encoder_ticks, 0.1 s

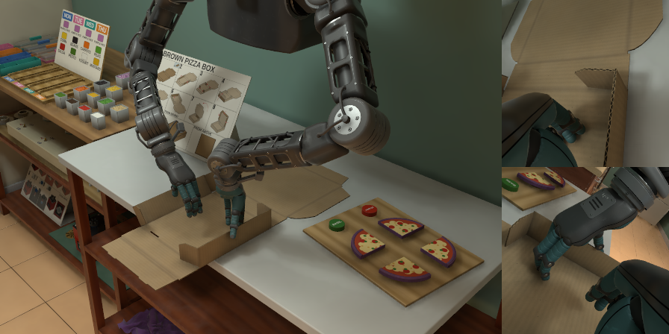R joints 10 34 -59 108 47 -51 -32, 285 -8 927, -3 2 -100, 12 99 1, 96, tips 15 -8 124, 21 104 125, 4 101 126, -13 105 121. L joints 39 45 -96 110 55 -61 -71, 248 143 895, 28 22 -94, 74 58 35, 96, tips 17 13 123, 21 -104 125, 5 -101 124, -12 -105 121. Torso joints 593. Base. Camera 1133 1084 1793, -62 -62 -49, -71 71 0
2158,2432,1375,3274,2578,1472,1679,96,15,-8,124,21,104,125,4,101,126,-13,105,121,2494,2557,960,3303,2675,1349,1243,96,17,13,123,21,-104,125,5,-101,124,-12,-105,121,593,0,0,2048

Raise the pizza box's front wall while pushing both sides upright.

2150,2463,1430,3317,2599,1442,1773,96,15,-10,124,21,105,125,4,103,126,-13,105,121,2490,2549,956,3295,2656,1348,1256,96,13,7,125,21,-104,125,3,-107,125,-12,-104,122,592,0,0,2048
